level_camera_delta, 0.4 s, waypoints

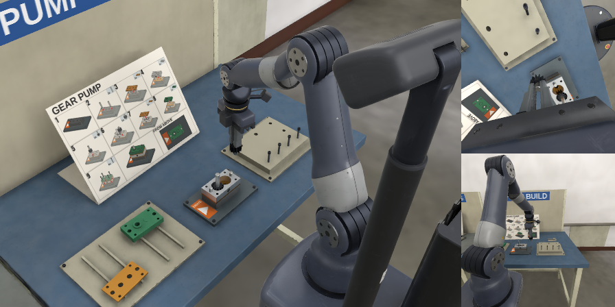R 28 938 1080, 1 100 0, 58 0 -81, 11. Base. Camera 1081, 1 67 74, 100 -2 0

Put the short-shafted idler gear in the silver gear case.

R472512429500508500489 B500500500
